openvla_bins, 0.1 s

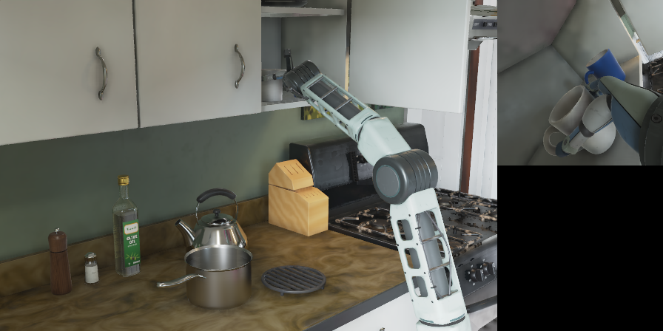R 68 -267 1785, -78 -1 63, 62 -18 77, 81, tips 13 -18 99, 18 93 102, 3 97 102, -11 97 98, -24 94 81. Camera 679, -1 -98 -22

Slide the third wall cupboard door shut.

129 128 127 128 128 128 255 128 128 128 128 128 128 128 128 128 128 128 128 128 128 128
